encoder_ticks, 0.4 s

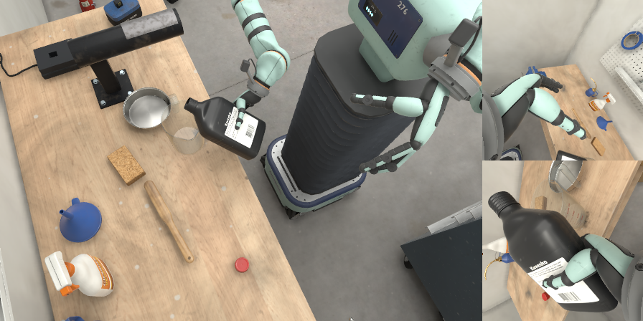R joints 62 34 -81 109 28 -73 -120, 492 37 1043, 64 77 -6, 39 -40 -83, 51, tips 15 4 106, 15 67 105, 3 67 106. L joints 90 96 -37 125 -137 122 -63, 406 306 1438, 78 -41 -47, -20 -88 44, 81, tips 13 10 103, 18 -89 104, 3 -89 105. Torso joints 371. Camera 664 433 1875, -18 -33 -93, -91 41 3
2754,2433,1129,3290,2364,1217,683,51,15,4,106,15,67,105,3,67,106,3071,3143,1629,3470,493,3437,1334,81,13,10,103,18,-89,104,3,-89,105,371

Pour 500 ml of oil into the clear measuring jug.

2752,2471,1149,3300,2432,1326,684,36,16,46,96,17,38,96,4,52,101,3071,3144,1630,3471,494,3437,1334,81,13,10,103,18,-89,104,3,-89,105,371
